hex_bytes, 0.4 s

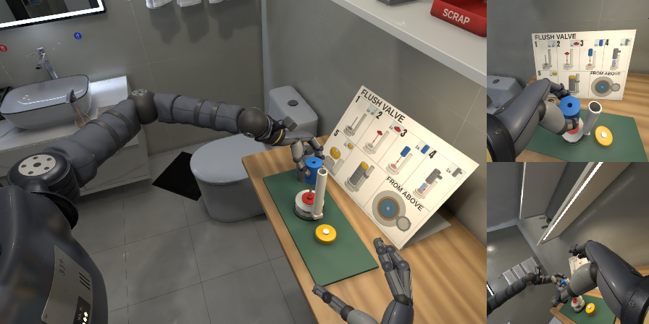R 132 470 249, -40 5 92, 82 -43 38, 96, tips 15 -12 123, 21 106 124, 4 106 125, -13 107 122, -28 104 102. L 147 625 640, 39 85 -36, -69 1 -72, 37, tips 16 -20 124, 24 -72 125, 6 -72 125, -10 -43 56, -22 -42 51. Camera 819, -5 68 73, 100 7 0

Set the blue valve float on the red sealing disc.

8008008008008008000008008008008008008008008008008008008008008008006A480CA36800800800C41800800800800800800800800800800800800800800800
